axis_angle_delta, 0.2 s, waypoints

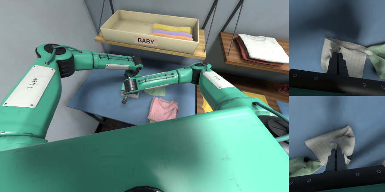R 534 27 75, 45 12 -88, 29 91 28, 2. L 632 7 71, 17 28 -95, -34 -88 -32, 2. Base. Camera 122 -13 688, 49 -9 -87, -18 -98 0

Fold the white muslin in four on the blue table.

right position: -0.8 -1.5 -1.7; rotation: 0.98 -0.15 0.14 3.1; gripper: 0.3
left position: -0.1 -1.2 -1.1; rotation: 0.89 -0.44 -0.15 3.4; gripper: 0.3
base: 0.0 0.0 0.0
